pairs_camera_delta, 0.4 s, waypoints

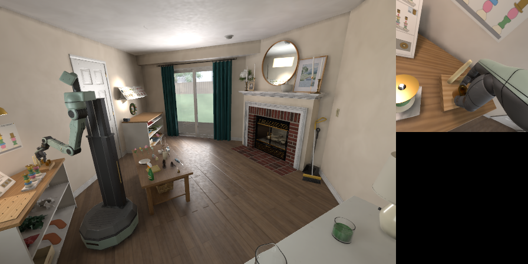R -1663 303 1766, 3 96 29, -98 -2 18, 13, tips 19 34 148, 21 79 150, 8 53 77, -14 50 70. Base. Camera 853, -4 -96 -29

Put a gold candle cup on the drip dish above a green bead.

position x=+42 y=-41 z=-76 rotation rx=-0.4 ry=+1.0 rz=-0.2 grip=-13 thumb thumb_x=+2 thumb_y=+14 thumb_z=-4 index index_x=+2 index_y=-14 index_z=-4 middle middle_x=+0 middle_y=+1 middle_z=-1 ring ring_x=+0 ring_y=+3 ring_z=-2
